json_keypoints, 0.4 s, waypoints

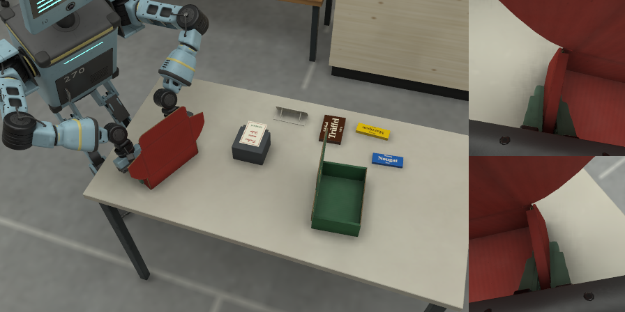R 574 -105 26, 45 1 -89, 4 -100 1, 9. L 565 124 25, 43 2 -90, 4 -100 0, 10. Base. Camera 1632 -472 1445, -49 37 -78, 68 73 -7
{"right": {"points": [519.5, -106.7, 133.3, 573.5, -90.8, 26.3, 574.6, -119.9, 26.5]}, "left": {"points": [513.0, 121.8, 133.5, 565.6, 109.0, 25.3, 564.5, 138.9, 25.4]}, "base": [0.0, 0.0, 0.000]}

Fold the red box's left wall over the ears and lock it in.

{"right": {"points": [518.2, -106.6, 128.9, 574.7, -93.9, 23.3, 575.7, -114.0, 23.3]}, "left": {"points": [514.0, 121.0, 136.4, 569.9, 100.8, 29.8, 568.1, 145.6, 29.8]}, "base": [-0.2, 0.0, 0.000]}
